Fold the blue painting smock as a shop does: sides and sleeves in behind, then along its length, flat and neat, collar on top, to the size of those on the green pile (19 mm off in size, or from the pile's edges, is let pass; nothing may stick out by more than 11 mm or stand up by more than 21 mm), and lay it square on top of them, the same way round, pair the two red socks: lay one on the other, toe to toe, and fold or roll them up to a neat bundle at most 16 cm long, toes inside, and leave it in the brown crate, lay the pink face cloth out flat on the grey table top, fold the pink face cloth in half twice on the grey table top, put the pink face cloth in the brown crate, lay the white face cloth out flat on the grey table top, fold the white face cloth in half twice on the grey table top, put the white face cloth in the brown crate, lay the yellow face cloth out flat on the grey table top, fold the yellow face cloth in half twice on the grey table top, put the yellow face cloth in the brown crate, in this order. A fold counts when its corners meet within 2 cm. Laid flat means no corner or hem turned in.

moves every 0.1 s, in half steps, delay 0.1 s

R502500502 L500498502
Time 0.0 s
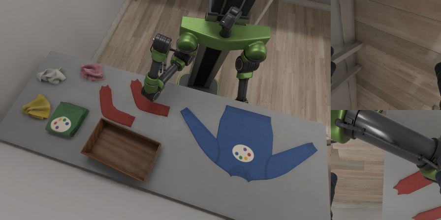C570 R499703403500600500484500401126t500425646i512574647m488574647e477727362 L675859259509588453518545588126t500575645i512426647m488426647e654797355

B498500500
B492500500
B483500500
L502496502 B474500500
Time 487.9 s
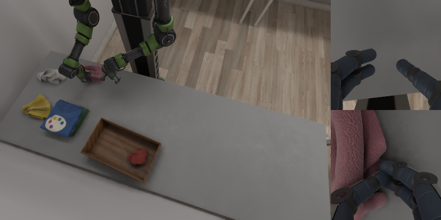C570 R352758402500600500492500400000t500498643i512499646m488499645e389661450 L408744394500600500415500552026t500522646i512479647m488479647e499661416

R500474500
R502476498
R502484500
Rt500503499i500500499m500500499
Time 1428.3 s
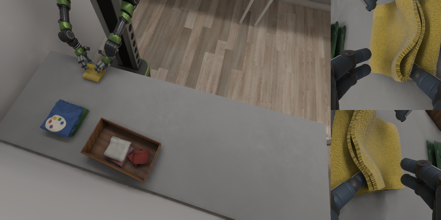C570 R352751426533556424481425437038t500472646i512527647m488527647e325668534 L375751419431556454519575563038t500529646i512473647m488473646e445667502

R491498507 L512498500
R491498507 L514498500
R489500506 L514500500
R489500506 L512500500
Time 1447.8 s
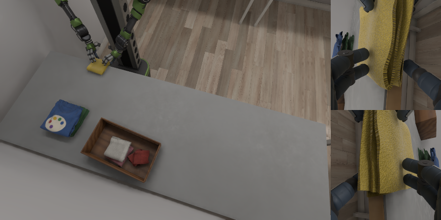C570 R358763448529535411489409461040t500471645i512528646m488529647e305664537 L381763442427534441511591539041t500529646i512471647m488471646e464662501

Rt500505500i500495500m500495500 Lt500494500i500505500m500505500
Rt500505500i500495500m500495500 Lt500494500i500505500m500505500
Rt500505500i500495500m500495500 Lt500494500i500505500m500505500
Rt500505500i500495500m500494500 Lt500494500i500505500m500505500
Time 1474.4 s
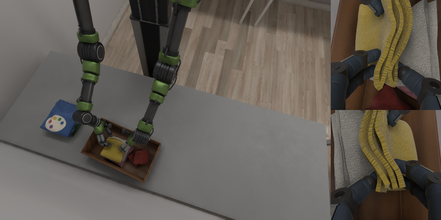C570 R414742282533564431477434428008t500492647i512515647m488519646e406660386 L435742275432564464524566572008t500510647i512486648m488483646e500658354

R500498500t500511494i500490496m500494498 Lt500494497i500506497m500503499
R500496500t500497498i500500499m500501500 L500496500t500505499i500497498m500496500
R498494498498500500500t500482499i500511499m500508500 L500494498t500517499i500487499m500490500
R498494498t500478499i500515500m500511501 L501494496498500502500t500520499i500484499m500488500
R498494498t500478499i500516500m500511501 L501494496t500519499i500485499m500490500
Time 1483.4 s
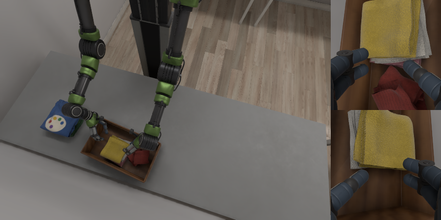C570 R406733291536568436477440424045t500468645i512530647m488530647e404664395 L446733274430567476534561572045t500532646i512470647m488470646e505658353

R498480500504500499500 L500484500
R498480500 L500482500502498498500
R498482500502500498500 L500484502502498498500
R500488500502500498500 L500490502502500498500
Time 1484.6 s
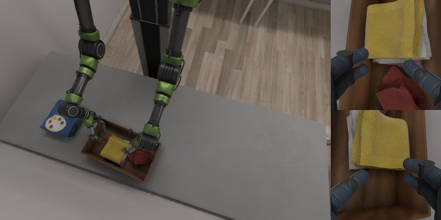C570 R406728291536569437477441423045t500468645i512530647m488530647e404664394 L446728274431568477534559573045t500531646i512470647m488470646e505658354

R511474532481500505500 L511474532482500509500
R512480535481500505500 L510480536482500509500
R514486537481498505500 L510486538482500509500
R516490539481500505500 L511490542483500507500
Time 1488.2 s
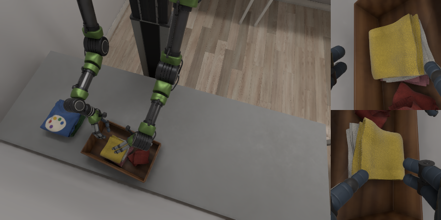C570 R412724292535565433478436426045t500468645i512530647m488530647e407667401 L439724277425565486544564562103t500561646i512440647m488440647e503658354

L489506492
hold
L499500504500500498500
L501496504
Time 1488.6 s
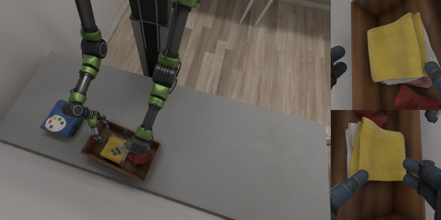C570 R412725289536568436477440423045t500468645i512530647m488530647e406665396 L437726275426566490547562563103t500561646i512440647m488440647e500654347

R502498502
hold
R500510500e499508494 L500508500e497506493
R500526500e499524494 L500524500e499522494
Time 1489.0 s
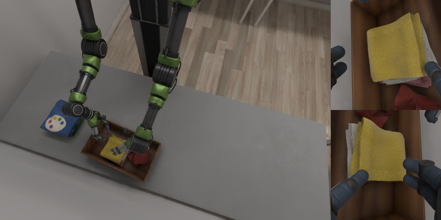C570 R412725290536568436477440423045t500468645i512530647m488530647e406665396 L437726275426567490547562563103t500561646i512440647m488440647e500654348

R500542502e499540496 L502542502e499538494
R502548502e499546496 L502550502e499544494
R502546502e499548496 L502548502e499546496
R502536502e499540496 L502534502e499538496
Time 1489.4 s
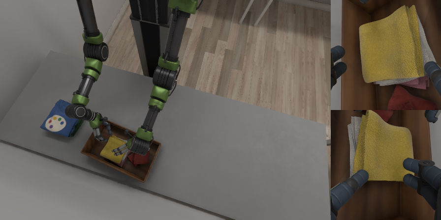C570 R412733289536568436477440423045t500468645i512530647m488530647e406671396 L437734275426567490547562563103t500561646i512440647m488440647e500659347

Le498522498
hold
hold
hold
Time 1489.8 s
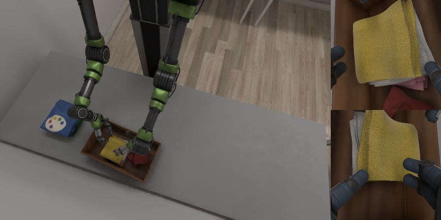C570 R412736289536568436477440423045t500468645i512530647m488530647e406676396 L437737275426567490547562563103t500561646i512440647m488440647e500665348

L500500502
hold
R500500502 L500500502
R500504500 L499504504
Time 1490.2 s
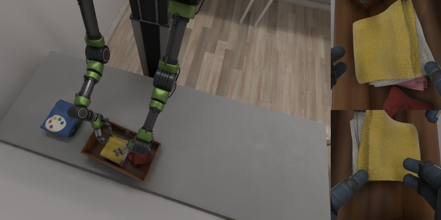C570 R412736289536568436477440423045t500468645i512530647m488530647e406676396 L437737275426567490547562563103t500561646i512440647m488440647e500665347

R500508500 L499508504
R502510498 L497510504
R502510500 L498510502
R502510500 L498510502
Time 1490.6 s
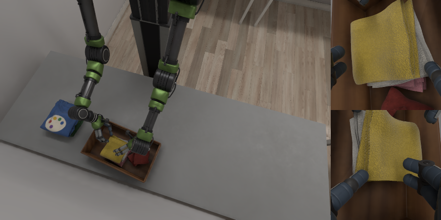C570 R412738289536568436477440423045t500468645i512530647m488530647e406675395 L436739275426567490547562563103t500561646i512440647m488440647e499664347

R500510502 L499510504
R500508502 L501510504
R500508502 L502510502
R502508502 L502510502
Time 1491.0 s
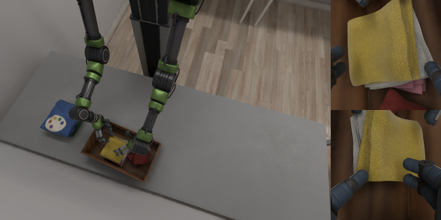C570 R412740289536568436477440423045t500468645i512530647m488530647e406675395 L436741275426567490547562563103t500561646i512440647m488440647e499663346

R502508502 L502508502
R502508502 L502510502
R500506502 L502508502
R500504502
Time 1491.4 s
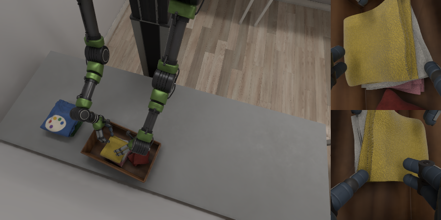C570 R412741289536568436477440423045t500468645i512530647m488530647e406675394 L436743275426567490547562563103t500561646i512440647m488440647e499663345

hold
hold
hold
L500502502
L500506500
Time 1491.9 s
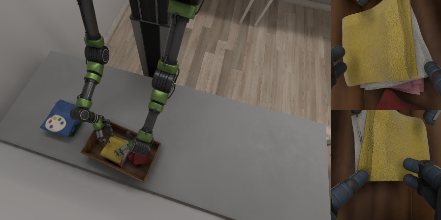C570 R412742289536568436477440423045t500468645i512530647m488530647e406675394 L437743275426567490547562563103t500561646i512440647m488440647e499662345

R502496502 L500500500
R502492502 L502492502
R502488502 L504484503
R500486502 L504484503
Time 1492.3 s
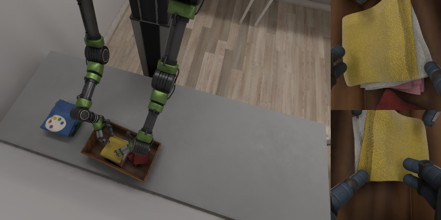C570 R412741289536568436477440423045t500468645i512530647m488530647e406675394 L436743275426567490547562563103t500561646i512440647m488440647e498662344

R500486502 L504482503
R500488502 L504484501
R498488502 L506486499
R493490503 L511490498
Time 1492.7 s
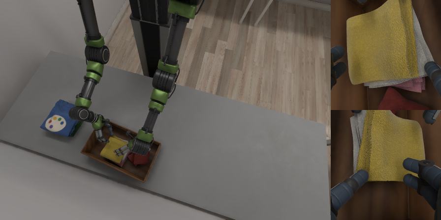C570 R412739289536568436477440423045t500468645i512530647m488530647e406675395 L437741275426567490547562563103t500561646i512440647m488440647e499663346

R491490505 L513492498
R491490507 L514492498
R491490507 L515492496
R491490505 L515492496
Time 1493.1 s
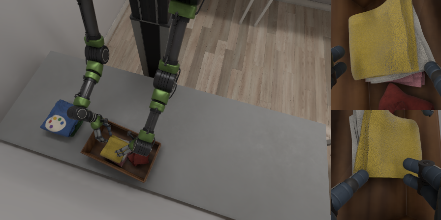C570 R410737290536568436477440423045t500468645i512530647m488530647e406676395 L439739274426567490547562563103t500561646i512440647m488440647e500664346

R489492504 L515492496
R489490504 L515492496
R489490504 L515494496
R491490505 L513494496
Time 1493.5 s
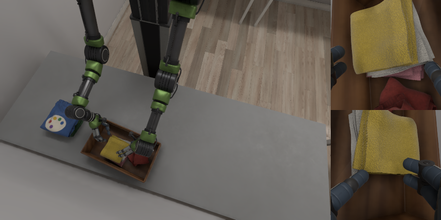C570 R409736290536568436477440423045t500468645i512530647m488530647e405676396 L442738273426567490547562563103t500561646i512440647m488440647e501664346

hold
hold
hold
R499490504496500501500t500496500i500504500m500504500 L505486505498498502500
R499484506494500501500t500488500i500513500m500513500 L507474505495494503500
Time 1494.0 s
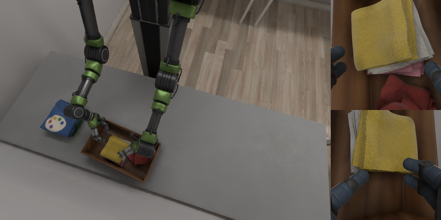C570 R408735290536568436477440423045t500468645i512530647m488530647e405676396 L443738272426567490547562563103t500561646i512440647m488440647e502664346

R499478508491498503500t500480500i500521500m500521500 L509466508493494505500
R501476508491498503500t500474500i500526500m500526500 L507462507493494507500
R501476508491500503500 L507464507493494507500
R499476506491500503500 L507464505493492505500
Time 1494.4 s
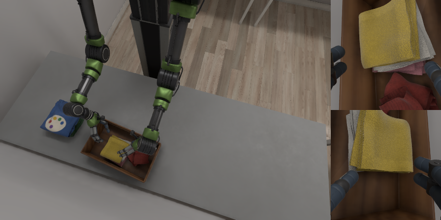C570 R407732291536565433479436426081t500451646i512548647m488548647e406677399 L444733273425565485543565563103t500561646i512440647m488440647e504668351

R499476506491500503500 L507466505493492505500
R499478506491500503500 L507464505493494505500
R499478506491500503500m500501500 L507466507493494505500
R499476508489500502500 L507466507491494507500
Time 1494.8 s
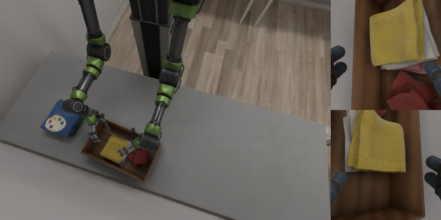C570 R407728292535563430479432429103t500439646i512559647m488559647e406678402 L445727273424562479539569562103t500561646i512440647m488440647e507671357

R502478514489500502500 L510472514491494507500
R502480523489500502500 L510478522491494507500
R503480527489500504500 L512482526491494505500
R503480529487500504500 L511484528491494505500
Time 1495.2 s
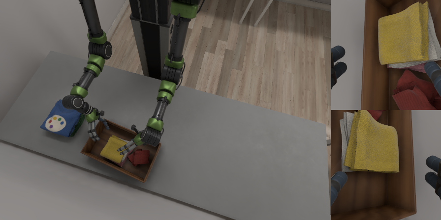C570 R407724294534559426481428434103t500439646i512559647m488560647e407679407 L447722275423558473534573559103t500561646i512440647m488440647e509675363

R505480529487500504500 L511484528489494506500
R505480529487500504500 L511486528489494506500
R505480529489500504500 L513486529489494506500
R503480529487500502500 L513484529491494507500
